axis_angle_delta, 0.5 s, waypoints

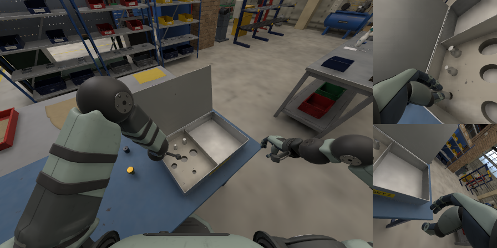R 401 -349 199, 1 0 -100, 100 -1 1, 31, tips 12 17 105, 20 61 105, 6 61 105, -8 34 55. L 470 112 77, 3 5 -100, -100 -4 -3, 7, tips 13 -30 105, 20 -47 105, 5 -52 106, -8 -36 47. Base. Head 0 49. Camera 133 -3 683, 66 0 -75, 0 -100 0

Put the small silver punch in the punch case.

right position: 0.0 0.1 0.1; rotation: -0.96 -0.09 0.26 0.1; gripper: 3.1; thumb: 0.0 0.0 0.0; index: 0.0 0.0 0.0; ring: 0.0 0.0 0.0
left position: -0.1 0.0 -0.2; rotation: -0.91 0.00 0.42 0.1; gripper: 0.0; thumb: 0.0 -1.3 -0.4; index: -0.2 0.4 -0.1; middle: 0.0 0.9 -0.4; ring: 0.0 0.1 0.0
base: 0.0 0.0 0.0
